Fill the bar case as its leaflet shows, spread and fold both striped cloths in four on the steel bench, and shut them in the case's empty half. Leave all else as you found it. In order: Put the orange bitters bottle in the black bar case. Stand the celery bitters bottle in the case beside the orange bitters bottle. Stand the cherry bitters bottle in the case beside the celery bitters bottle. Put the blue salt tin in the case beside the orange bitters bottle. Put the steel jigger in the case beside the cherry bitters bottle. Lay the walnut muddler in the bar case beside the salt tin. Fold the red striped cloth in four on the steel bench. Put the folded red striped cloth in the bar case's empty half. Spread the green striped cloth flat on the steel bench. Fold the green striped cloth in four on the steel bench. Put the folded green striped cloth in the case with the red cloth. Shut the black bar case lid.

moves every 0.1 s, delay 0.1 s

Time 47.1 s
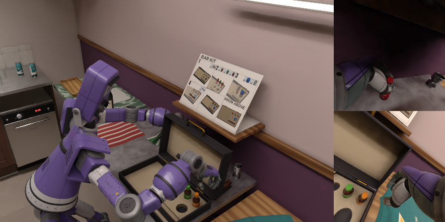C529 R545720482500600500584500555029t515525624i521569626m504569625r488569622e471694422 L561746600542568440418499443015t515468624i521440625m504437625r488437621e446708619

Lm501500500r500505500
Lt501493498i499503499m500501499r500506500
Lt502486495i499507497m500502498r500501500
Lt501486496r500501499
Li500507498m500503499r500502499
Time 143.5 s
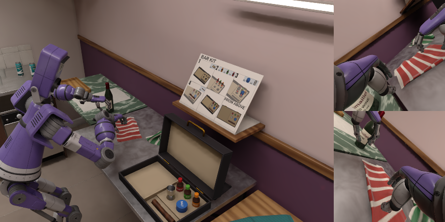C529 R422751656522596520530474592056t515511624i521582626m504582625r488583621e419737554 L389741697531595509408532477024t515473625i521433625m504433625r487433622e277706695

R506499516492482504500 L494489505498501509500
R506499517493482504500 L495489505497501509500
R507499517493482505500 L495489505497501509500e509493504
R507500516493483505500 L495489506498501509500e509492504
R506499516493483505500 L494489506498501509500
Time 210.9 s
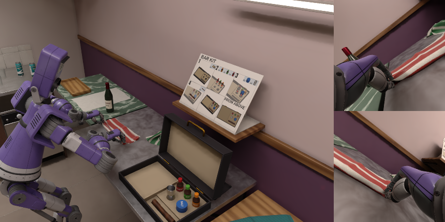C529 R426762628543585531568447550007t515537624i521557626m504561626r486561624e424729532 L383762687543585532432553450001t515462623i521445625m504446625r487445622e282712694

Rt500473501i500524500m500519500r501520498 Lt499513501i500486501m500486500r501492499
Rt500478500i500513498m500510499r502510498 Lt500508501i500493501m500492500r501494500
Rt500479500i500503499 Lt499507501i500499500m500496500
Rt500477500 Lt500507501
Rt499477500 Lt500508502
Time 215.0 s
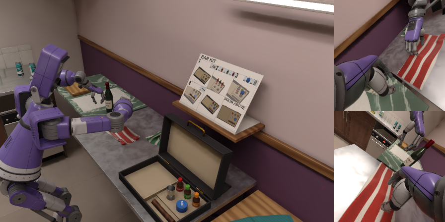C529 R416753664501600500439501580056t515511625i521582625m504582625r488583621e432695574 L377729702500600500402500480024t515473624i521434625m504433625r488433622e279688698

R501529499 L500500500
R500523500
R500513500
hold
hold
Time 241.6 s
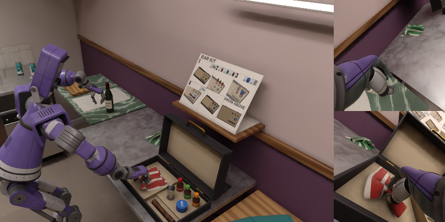C529 R470760532522596517577472557003t516534625i522552626m503550626r488548622e404662486 L377729702500600500402500480024t515473624i521434625m504433625r488433622e279688698

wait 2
Rt501522492i498489495m501494497r500501500
Rt500510496i499500498m501504499r499508500
Rt499496499i499513500m501516500r500516500
Rt499490500i499516500m501513499r500517500
Rt499487501i499515500m500515500r501512499
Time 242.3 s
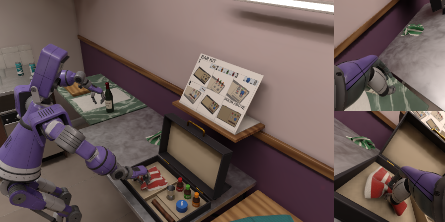C529 R470760532522596516577472557011t516534623i521560625m504560625r487559622e404662486 L377729702500600500402500480024t515473624i521434625m504433625r488433622e279688698

Rt499492501i500507500m500507500r500507499
hold
Rt500497500i500499500r500502500
R500497499
R498490498
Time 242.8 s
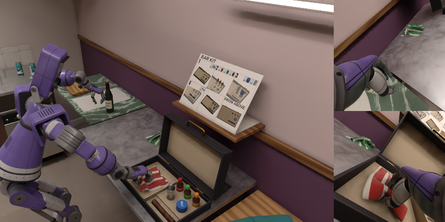C529 R470760532522596516577472557030t515525624i521570626m504570625r487569621e404662486 L377729702500600500402500480024t515473624i521434625m504433625r488433622e279688698

R496479499t500499500
R493468501t500501500
R490459504
R488455509
R488457512
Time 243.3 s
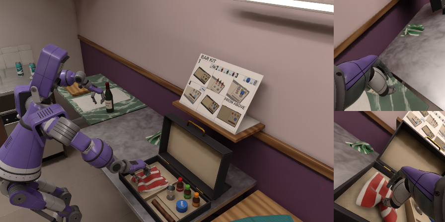C529 R467745532522596516577472557030t515524624i521569626m504570625r488569621e395647488 L377729702500600500402500480024t515473624i521434625m504433625r488433622e279688698

R491467511
R494479507
hold
hold
hold
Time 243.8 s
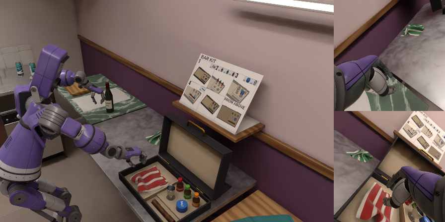C529 R463732536522596516577472557030t515524624i521569626m504570625r488569621e389640489 L377729702500600500402500480024t515473624i521434625m504433625r488433622e279688698

hold
hold
R501501502
R504503505500499501500
R507505509500498502500e506514493
R512507513500498503500e509522489
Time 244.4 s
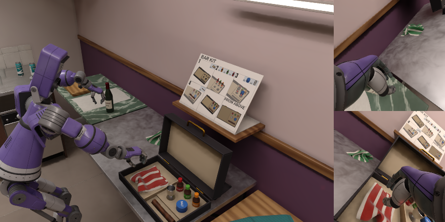C529 R464733537521596517577473558030t515524624i521569626m504570625r488569621e391643488 L377729702500600500402500480024t515473624i521434625m504433625r488433622e279688698

R515508517500498504500e513528489
R519508521499499505500e517534489
R523506523499500505500e520539491
R527503524500501505500e521543493
R528500525501503505500e523548497
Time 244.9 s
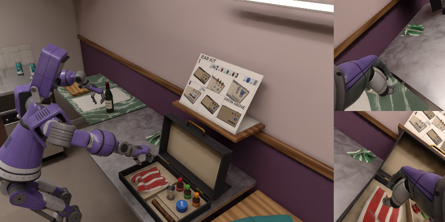C529 R473737548513598516578480559030t515524624i521569626m504570625r488569621e400662483 L377729702500600500402500480024t515473624i521434625m504433625r488433622e279688698

R529497524501506506500e523552501
R529495522502508506500e523554506
R526495518503510507500
R522494515503511509500
R517496512503511511500e519545520
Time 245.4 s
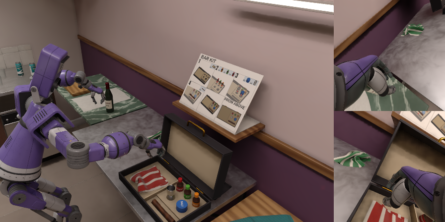C529 R487735559502598519587489548030t515524624i521569626m504570625r488569621e412688488 L377729702500600500402500480024t515473624i521434625m504433625r488433622e279688697

R513498511504511512500e517542522
R509501509504511512500e514535522
R505501507504509511500e511529521
R502502506503507510500e508523518
R500503504502505509500e506518515
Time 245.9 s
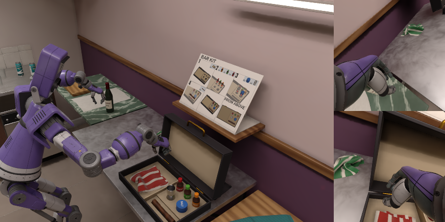C529 R492735564486595527595506531030t515524624i521569626m504570625r488569621e419706499 L377729702500600500402500480024t515473624i521434625m504433625r488433622e279688698

R499502503501503506500e504511510
R500501502501502503500
R500500501
hold
hold
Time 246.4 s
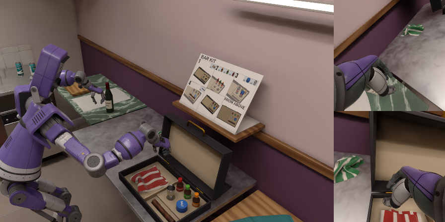C529 R491735566480593530595512527030t515524624i521569626m504570625r488569621e420709501 L377729702500600500402500480024t515473624i521434625m504433625r488433622e279688698

hold
R489500504499500500500t500497500i500503500m500503500r500503500
R477500509497501500500
R463499514495502500500r500503500
R456499519494503500500
R456502529494504500500
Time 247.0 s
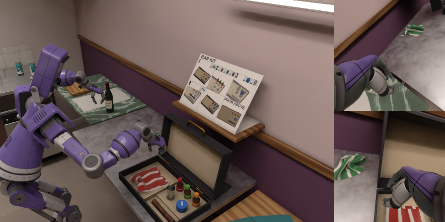C529 R480735570481595525596513525036t515522624i521572626m504572625r488573621e417706496 L377729702500600500402500480024t515473624i521434625m504433625r488433622e279688698

R464506537494505500500
R478509547494506498500
R492510552494506497500
R499511556494506497500
R502512555494506497500
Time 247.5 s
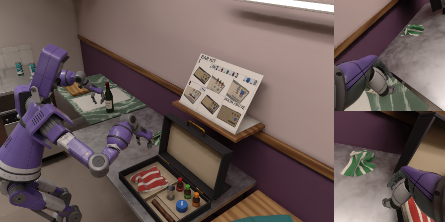C529 R468739591486598516598512513036t515521624i521572626m504573625r488573621e425718518 L377729702500600500402500480024t515473624i521434625m504433625r488433622e279688698

R503512556494506496500
R504512555494506496500
R504513555494507496500
R504513554495507496500
R504513554495506496500
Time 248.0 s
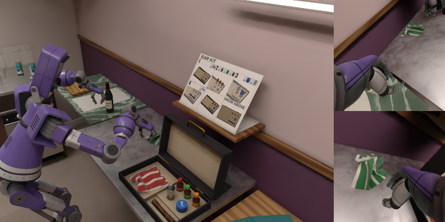C529 R470745620494600507600506500036t515521624i521572626m504573625r488573621e429722551 L377729702500600500402500480024t515473624i521434625m504433625r488433622e279688698

R504513552495506496500
R503511543496505497500
R502508532497504497500
R502505516
hold
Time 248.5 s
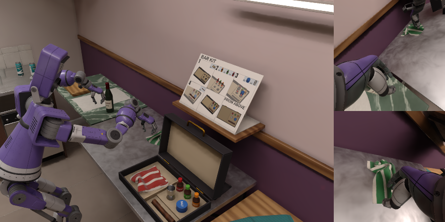C529 R471750642499600499600501491036t515521624i521572626m504573625r488573621e425718574 L377730702500600500402500480024t515473624i521434625m504433625r488433622e279688698

hold
hold
hold
R502510501
R504521501500500501500e498504499
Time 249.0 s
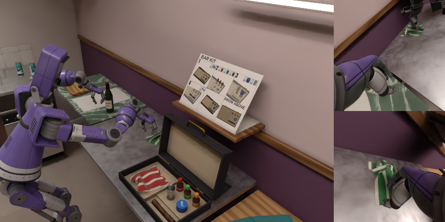C529 R471751642500600500600500491036t515521624i521572626m504573625r488573621e425719574 L377729702500600500402500480024t515473624i521434625m504433625r488433622e279688698

R503530501e497507499
R502530500
R500523500501500500500
R500512500
hold
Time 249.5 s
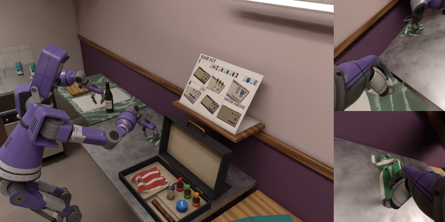C529 R473763643499600500600501491036t515521624i521572625m504572625r488573621e423722573 L377729702500600500402500480024t515473624i521434625m504433625r488433622e279688698

hold
hold
R500505500499500500500t500505500i500495500m500496500r500495500
hold
R499505500500500500500m500496500
Rt500504500i500495500m500496500r500495500
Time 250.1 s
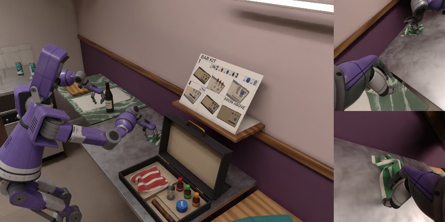C529 R473763643500600500600500491029t515525624i521568625m504569625r488569621e423722573 L377729702500600500402500480024t515473624i521434625m504433625r488433622e279688698

Rm500496500
Rt500503500i500495500m500496500r500495500
Rt500504500i500495500m500496500r500495500
Ri500495500m500496500r500495500
R500505499499500500500t501504500i500495500m500496500r500495500
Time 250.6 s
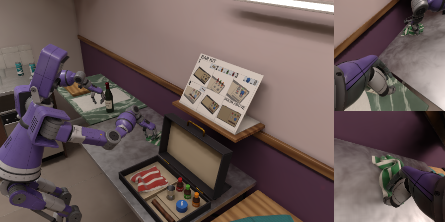C529 R472763643500600501600500491018t514528624i521561625m504563625r488562621e423723573 L377729702500600500402500480024t515473624i521434625m504433625r488433622e279688698

Rt501504500i500495500m500496500r500495500
Rt500504500i500495500m500496500r500495500
Rt500504500i500495500m500496500r500495500
Rt500504500i500495500m500496500r500495500
R500504499t500504500i500495500m500496500r500495500
